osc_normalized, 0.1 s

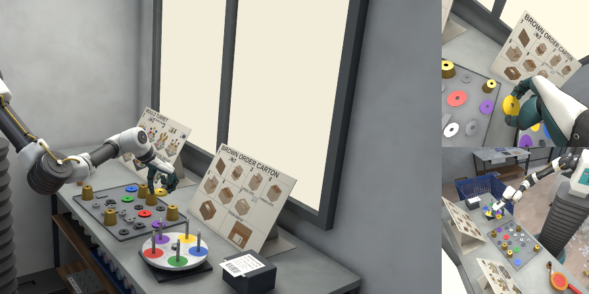R 444 -513 160, -1 1 -100, 83 -56 -1, 43, tips 15 15 125, 24 72 126, 6 74 125, -10 41 61, -21 40 56. Base. Camera -786 -1403 827, 84 45 -31, 49 -87 7

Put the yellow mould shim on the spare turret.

[-0.054, -0.126, 0.003, -0.004, 0.003, -0.109, 0.42, 0.000, 0.000, 0.000, 0.000, 0.000, 0.000, 0.000, 0.000, 0.000, 0.000, 0.000, 0.000, 0.000, 0.000, 0.000, 0.000, 0.000, 0.000]
